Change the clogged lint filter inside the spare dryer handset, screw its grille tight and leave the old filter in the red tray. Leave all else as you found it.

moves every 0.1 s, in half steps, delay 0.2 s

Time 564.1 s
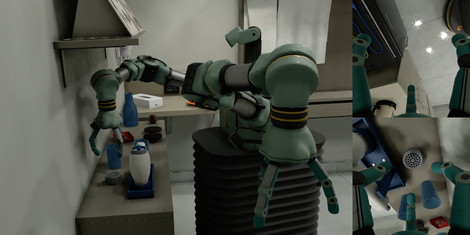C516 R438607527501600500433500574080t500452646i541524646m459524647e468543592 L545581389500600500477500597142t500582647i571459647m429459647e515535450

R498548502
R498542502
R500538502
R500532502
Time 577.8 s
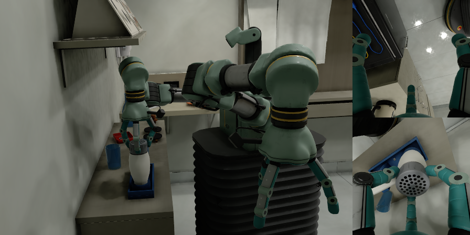C516 R465594507500600500415500447054t500468646i531519646m469518647e469565570 L545581389500600500477500597142t500582647i571459647m429459647e515536451

R503498504500434500500t500494500i504502500m496502500e500464512
R503496504500410500500t500493500i503501500m497502500
R503496504500388500500t500495501
R502496502500374500500m499500500
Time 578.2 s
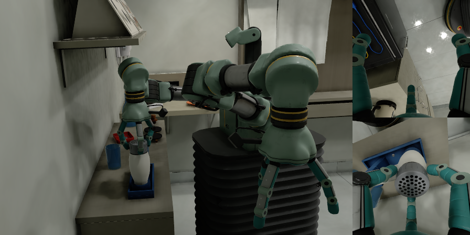C516 R465595507500600501434500425062t500462646i534521646m466520647e469563571 L545581389500600500477500597142t500582647i571459647m429459647e515536450

R500498502500368500500
R500496502500366500500
R503498504500366500500
R503496504500366500500
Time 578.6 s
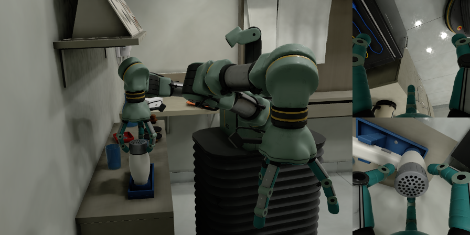C516 R465595507500600501503501400066t500459647i535521646m465520646e469557574 L545581389500600500477500597142t500582647i571459647m429459647e515535450

R503498504500364500500
R502496502500364500500
R502498502500364500500
R502496502500366500500
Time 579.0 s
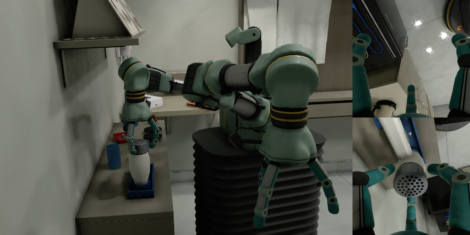C516 R465595507499600500575501434066t500459647i535521646m465520646e470552575 L545581389500600500477500597142t500582647i571459647m429459647e515536450

R501498504500366500500
R501496504500364500500e504488499
R501498504500364500500
R503498504500364500500
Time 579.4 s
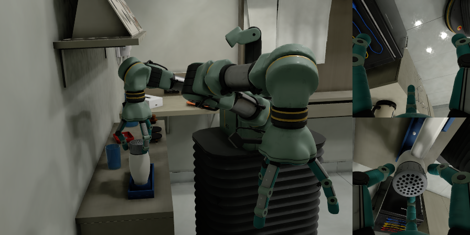C516 R465595507499600500600501510066t500459647i535521646m465520646e471548576 L545581389500600500477500597142t500582647i571459647m429459647e515536450

R502498502500366500500
R503498504500364500500
R502496502500364500500
R503496504500364500500
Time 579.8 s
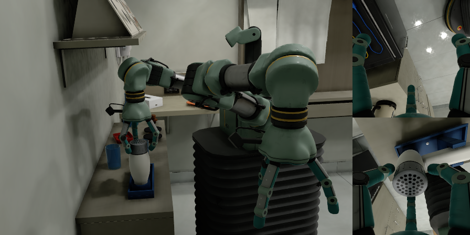C516 R465595507500600500561500580066t500459647i535521646m465520646e472545577 L545581389500600500477500597142t500582647i571459647m429459647e515535450

R503498504500366498500e505496495
R502498502500364498500
R500498502500364500500
R500496502498364500500
